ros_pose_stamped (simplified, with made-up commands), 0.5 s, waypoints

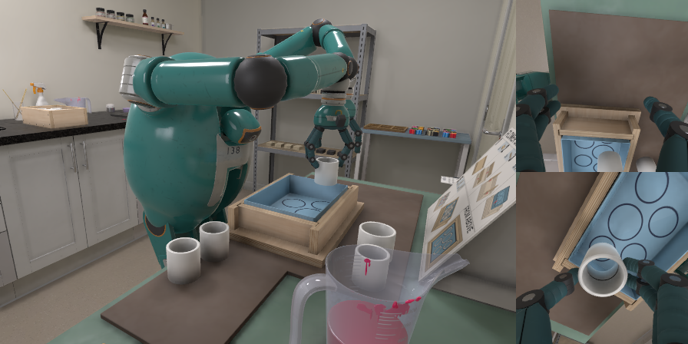R 402 19 1006, 0 0 -100, -81 -59 0, 51, tips 0 -34 145, 12 34 146, -12 34 146. L 372 218 1011, 0 -1 -100, 100 0 0, 110, tips 0 64 146, 12 -63 147, -12 -63 147. Base. Camera 631 -789 1214, -46 84 -28, 88 48 3
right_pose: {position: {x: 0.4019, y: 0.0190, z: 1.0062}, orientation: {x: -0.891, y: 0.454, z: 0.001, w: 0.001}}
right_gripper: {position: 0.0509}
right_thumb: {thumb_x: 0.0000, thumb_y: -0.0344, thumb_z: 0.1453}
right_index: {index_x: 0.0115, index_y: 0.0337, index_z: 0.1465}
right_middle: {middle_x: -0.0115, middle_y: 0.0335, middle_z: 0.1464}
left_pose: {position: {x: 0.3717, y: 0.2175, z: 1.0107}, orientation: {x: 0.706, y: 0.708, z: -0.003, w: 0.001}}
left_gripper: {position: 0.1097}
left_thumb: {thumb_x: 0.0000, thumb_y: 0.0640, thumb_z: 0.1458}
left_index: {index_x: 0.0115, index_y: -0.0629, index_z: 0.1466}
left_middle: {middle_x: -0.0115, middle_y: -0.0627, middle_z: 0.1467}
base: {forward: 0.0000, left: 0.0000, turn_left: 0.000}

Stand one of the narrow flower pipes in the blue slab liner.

right_pose: {position: {x: 0.4018, y: 0.0198, z: 0.9540}, orientation: {x: -0.891, y: 0.454, z: 0.000, w: 0.001}}
right_gripper: {position: 0.0352}
right_thumb: {thumb_x: 0.0000, thumb_y: -0.0164, thumb_z: 0.1413}
right_index: {index_x: 0.0115, index_y: 0.0196, index_z: 0.1435}
right_middle: {middle_x: -0.0115, middle_y: 0.0195, middle_z: 0.1434}
left_pose: {position: {x: 0.3708, y: 0.2174, z: 1.0107}, orientation: {x: 0.706, y: 0.708, z: -0.003, w: 0.001}}
left_gripper: {position: 0.1100}
left_thumb: {thumb_x: 0.0000, thumb_y: 0.0640, thumb_z: 0.1453}
left_index: {index_x: 0.0115, index_y: -0.0634, index_z: 0.1464}
left_middle: {middle_x: -0.0115, middle_y: -0.0634, middle_z: 0.1463}
base: {forward: -0.0001, left: -0.0004, turn_left: 0.000}
